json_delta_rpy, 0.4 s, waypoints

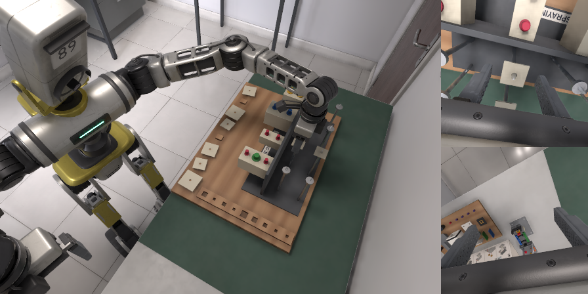R 420 -240 370, 0 0 -100, 0 100 0, 110. L 528 424 182, -1 0 -100, -24 97 0, 64. Base. Camera 671 -102 877, -37 41 -83, 74 67 0

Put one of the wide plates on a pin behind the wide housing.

{"right": {"position": {"x": -0.1, "y": 0.1, "z": 0.0}}, "left": {"position": {"x": -129.4, "y": -54.8, "z": 9.8}, "rotation": {"roll": -0.9, "pitch": 3.6, "yaw": 3.4}}, "base": {"forward": -0.1, "left": 0.0, "turn_left": 0.0}}
